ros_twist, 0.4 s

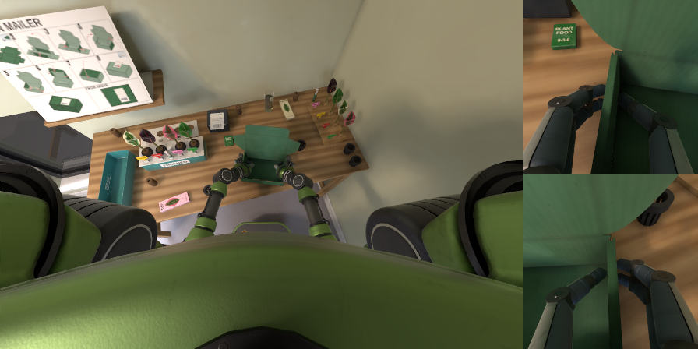R 491 -126 32, 71 -9 -70, -10 -99 2, 14, tips 0 -16 145, 12 16 146, -12 14 147. L 506 94 32, 71 -2 -70, -5 -100 -2, 15, tips 0 18 145, 12 -14 146, -12 -14 147. Base. Head 0 69. Camera 88 0 910, 36 0 -93, 0 -100 0

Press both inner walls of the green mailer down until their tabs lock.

right_twist: {linear: {x: -0.001, y: 0.001, z: 0.000}, angular: {x: 0.00, y: -0.03, z: 0.00}}
right_gripper: {position: 0.000}
right_thumb: {thumb_x: 0.000, thumb_y: 0.029, thumb_z: -0.012}
right_index: {index_x: 0.000, index_y: -0.024, index_z: -0.008}
right_middle: {middle_x: 0.000, middle_y: -0.018, middle_z: -0.009}
left_twist: {linear: {x: 0.000, y: 0.000, z: -0.001}, angular: {x: 0.00, y: -0.02, z: 0.00}}
left_gripper: {position: 0.004}
left_thumb: {thumb_x: 0.000, thumb_y: -0.023, thumb_z: -0.008}
left_index: {index_x: 0.000, index_y: 0.011, index_z: -0.004}
left_middle: {middle_x: 0.000, middle_y: 0.012, middle_z: -0.006}
cmd_vel: {linear: {x: 0.000, y: 0.000}, angular: {z: 0.000}}
head: {pan: 0.00, tilt: 0.00}
